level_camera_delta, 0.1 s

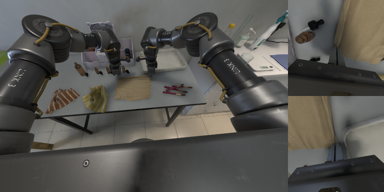R 44 536 524, 1 100 0, -10 0 100, 2. L -181 536 502, 0 100 0, 10 0 -100, 2. Base. Head -5 58. Camera 560, 0 85 53, 100 0 0

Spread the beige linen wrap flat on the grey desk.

R500499502500500500506 L500500503500500500515 B500500500 E500500
